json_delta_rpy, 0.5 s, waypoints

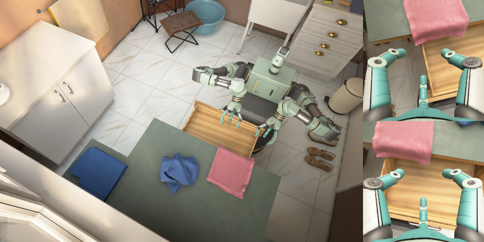R 482 -114 912, 61 13 -78, -22 -92 -32, 88, tips 0 -52 147, 45 26 146, -45 26 146. L 481 110 913, 61 -14 -78, 21 -92 33, 80, tips 0 49 147, 42 -24 147, -41 -24 147. Base. Camera 1254 -57 2183, -43 -23 -87, -47 88 0

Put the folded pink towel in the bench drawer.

{"right": {"position": {"x": 35.9, "y": -18.7, "z": -25.1}, "rotation": {"roll": 1.1, "pitch": -4.2, "yaw": 15.2}, "thumb": {"thumb_x": 0.0, "thumb_y": -0.3, "thumb_z": 0.0}, "index": {"index_x": -0.2, "index_y": -0.6, "index_z": 0.0}, "middle": {"middle_x": 0.4, "middle_y": -0.3, "middle_z": 0.0}}, "left": {"position": {"x": 34.2, "y": 25.4, "z": -25.1}, "rotation": {"roll": -1.1, "pitch": -4.2, "yaw": -14.4}, "thumb": {"thumb_x": 0.0, "thumb_y": -1.0, "thumb_z": 0.0}, "index": {"index_x": 0.3, "index_y": 0.4, "index_z": -0.2}, "middle": {"middle_x": 0.3, "middle_y": 0.4, "middle_z": -0.5}}}
